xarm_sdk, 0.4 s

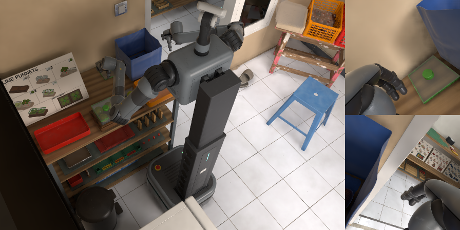R 574 -206 138, -8 3 -100, 96 -28 -9, 96, tips 17 -13 122, 29 104 124, 6 107 125, -13 40 67. L 567 257 124, 0 -1 -100, -100 0 0, 50, tips 17 -14 123, 27 -80 125, 6 -80 124, -13 -40 67. Base. Camera -754 814 1726, 43 -37 -82, -57 -82 7
right.set_servo_cartesian([573.9, -206.3, 138.2, -175.0, -0.1, 73.8])
right.set_gripper_position(850)
right.move_thumb(17.3, -12.8, 121.9)
right.move_index(28.9, 104.1, 124.2)
right.move_middle(5.6, 106.6, 125.1)
right.move_ring(-13.1, 40.2, 66.5)
left.set_servo_cartesian([567.2, 257.5, 124.0, -179.9, -0.7, -90.2])
left.set_gripper_position(441)
left.move_thumb(16.8, -13.7, 123.2)
left.move_index(26.6, -79.9, 124.7)
left.move_middle(5.6, -80.3, 124.4)
left.move_ring(-13.1, -40.3, 66.8)
base.move(0.0, 0.0, 0.0)

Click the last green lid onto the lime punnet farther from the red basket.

right.set_servo_cartesian([573.8, -206.5, 138.1, -174.9, -0.1, 73.8])
right.move_thumb(17.0, -12.1, 122.2)
right.move_index(28.8, 106.1, 124.0)
right.move_middle(5.6, 106.0, 125.0)
right.move_ring(-13.2, 40.2, 66.6)
left.set_servo_cartesian([649.7, 211.2, 102.9, -179.5, -0.9, -89.7])
left.set_gripper_position(445)
left.move_thumb(16.9, -13.5, 123.2)
left.move_index(26.2, -80.1, 124.7)
left.move_middle(5.6, -80.4, 124.4)
left.move_ring(-13.1, -40.3, 67.0)
